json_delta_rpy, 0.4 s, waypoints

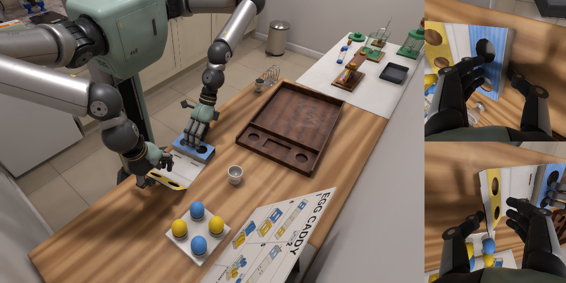R 463 -334 972, -1 30 -95, -6 95 31, 39, tips 0 -29 145, 23 28 147, 0 28 146, -23 28 146. L 451 -119 915, 2 -48 -87, -5 87 -49, 40, tips 0 30 145, 23 -28 147, 0 -28 147, -23 -28 146. Base. Camera 845 -618 1579, -38 58 -72, 83 55 0

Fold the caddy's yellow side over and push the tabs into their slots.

{"right": {"position": {"x": 1.2, "y": -27.8, "z": -24.7}, "rotation": {"roll": -10.9, "pitch": -0.4, "yaw": 0.0}, "grip": 0.32, "thumb": {"thumb_x": 0.0, "thumb_y": -1.0, "thumb_z": 0.0}, "index": {"index_x": 0.0, "index_y": 0.1, "index_z": 0.1}, "middle": {"middle_x": 0.0, "middle_y": 0.1, "middle_z": 0.5}, "ring": {"ring_x": 0.0, "ring_y": 0.1, "ring_z": 0.5}}, "left": {"position": {"x": -0.7, "y": 0.5, "z": -5.6}, "rotation": {"roll": 0.9, "pitch": 0.1, "yaw": 0.1}, "grip": 0.30, "thumb": {"thumb_x": 0.0, "thumb_y": 0.1, "thumb_z": 0.0}, "index": {"index_x": 0.0, "index_y": 1.3, "index_z": -0.2}, "middle": {"middle_x": 0.0, "middle_y": 1.6, "middle_z": 0.5}, "ring": {"ring_x": 0.0, "ring_y": 0.2, "ring_z": 0.4}}, "base": {"forward": 0.0, "left": 0.1, "turn_left": 0.0}}
